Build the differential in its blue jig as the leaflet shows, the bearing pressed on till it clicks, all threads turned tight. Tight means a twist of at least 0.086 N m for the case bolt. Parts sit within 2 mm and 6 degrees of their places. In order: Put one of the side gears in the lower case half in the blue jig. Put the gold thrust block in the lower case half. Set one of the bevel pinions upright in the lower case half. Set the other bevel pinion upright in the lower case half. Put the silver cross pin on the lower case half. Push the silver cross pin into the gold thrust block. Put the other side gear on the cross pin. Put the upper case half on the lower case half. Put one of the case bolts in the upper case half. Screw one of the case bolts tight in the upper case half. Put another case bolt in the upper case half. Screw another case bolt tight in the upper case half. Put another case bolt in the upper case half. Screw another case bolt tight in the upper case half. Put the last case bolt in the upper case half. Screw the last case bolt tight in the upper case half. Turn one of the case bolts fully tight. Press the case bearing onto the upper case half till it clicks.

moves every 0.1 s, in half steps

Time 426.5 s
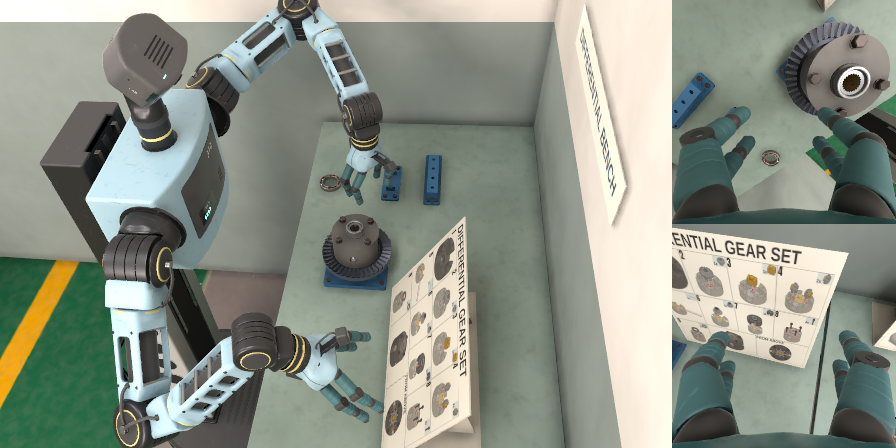C549 R493740374571570509513500401112t518434631i519565631m481565632r481434631e399753363 L498761508501600499423500436062t519540631i519461632m481463631r481538632e465686572

L440542657502498502500t500501500i500499500m500497500r500502500e381580625
L434552652502498502500e368600613
L429566647
L424576639
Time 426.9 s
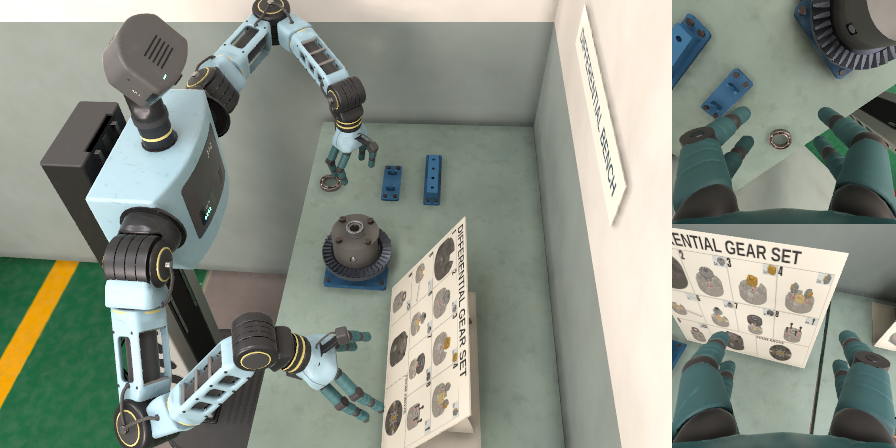C549 R494740374571570509513500401112t518434631i519565631m481565632r481434631e399753363 L488770532501600498424499435070t519543631i519457632m481456631r481543632e445700592

L422586625504496501500
L424590607
L431588584e393534516
L442580562
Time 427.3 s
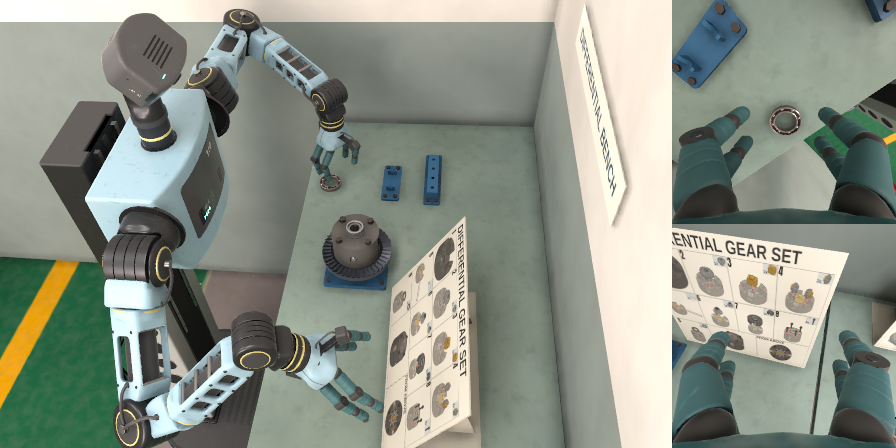C549 R493740374571570509513500401112t518434631i519565631m481565632r481434631e399753363 L477784549500600499425499434071t519544631i519456632m481456631r481543632e423711598

L455562542
L469544526
L482526515
hold
